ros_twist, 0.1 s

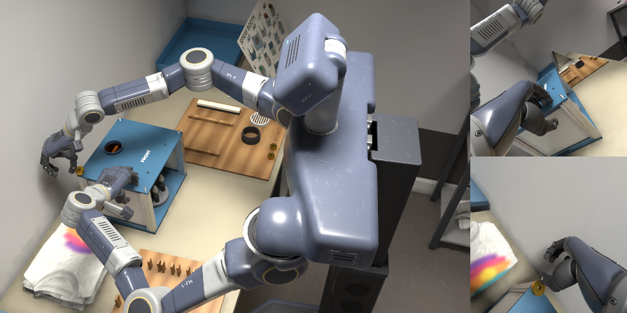R 713 -113 1016, 0 1 -100, 96 27 0, 30, tips 17 26 123, 24 71 125, 6 71 126, -10 40 66, -21 39 60. L 511 -86 1001, -5 -42 -91, 13 90 -42, 35, tips 15 -22 124, 21 -71 125, 4 -72 126, -12 -72 121, -27 -73 109. Base. Camera 66 735 2055, 12 -68 -72, -98 -18 0

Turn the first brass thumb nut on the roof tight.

right_twist: {linear: {x: -0.050, y: -0.044, z: 0.001}, angular: {x: 0.00, y: 0.00, z: 0.00}}
right_gripper: {position: 0.034}
right_thumb: {thumb_x: 0.000, thumb_y: 0.000, thumb_z: 0.000}
right_index: {index_x: 0.000, index_y: 0.000, index_z: 0.000}
right_middle: {middle_x: 0.000, middle_y: 0.000, middle_z: 0.000}
right_ring: {ring_x: 0.000, ring_y: 0.000, ring_z: 0.000}
right_little: {little_x: 0.000, little_y: 0.000, little_z: 0.000}
left_twist: {linear: {x: 0.000, y: 0.000, z: 0.000}, angular: {x: 0.00, y: 0.00, z: 0.00}}
left_gripper: {position: 0.033}
left_thumb: {thumb_x: 0.000, thumb_y: 0.000, thumb_z: 0.000}
left_index: {index_x: 0.000, index_y: 0.000, index_z: 0.000}
left_middle: {middle_x: 0.000, middle_y: 0.000, middle_z: 0.000}
left_ring: {ring_x: 0.000, ring_y: 0.000, ring_z: 0.000}
left_little: {little_x: 0.000, little_y: 0.000, little_z: 0.000}
cmd_vel: {linear: {x: 0.000, y: 0.000}, angular: {z: 0.00}}
